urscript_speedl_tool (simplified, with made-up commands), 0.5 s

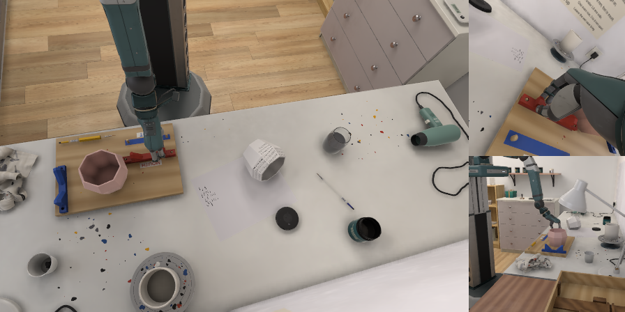R -140 831 361, 8 100 -3, 8 -3 -100, 14, tips 16 30 124, 21 61 126, 4 59 123. Base. Camera 891, 11 91 39, 99 -12 0

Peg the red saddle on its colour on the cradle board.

speedl(in_tool([-0.001, 0.000, 0.000, 0.00, 0.00, 0.00]), a=5)
rq_move(169)
set_thumb([-0.001, -0.021, 0.001])
set_index([0.000, 0.027, 0.002])
set_middle([0.000, 0.021, 0.002])
set_base([0.000, 0.000, 0.000])
